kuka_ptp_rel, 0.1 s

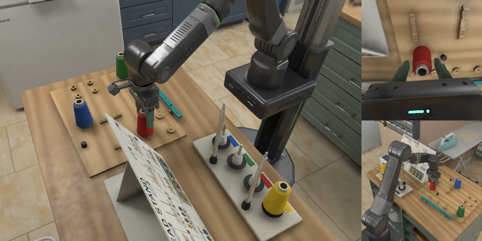R joints -10 45 73 0 62 10, 629 38 85, 0 0 -100, 1 -100 0, 60. Torso joints 464. Base. Camera 902 659 764, -38 -58 -72, -86 52 4

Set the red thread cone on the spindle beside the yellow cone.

GRIP(40.1)
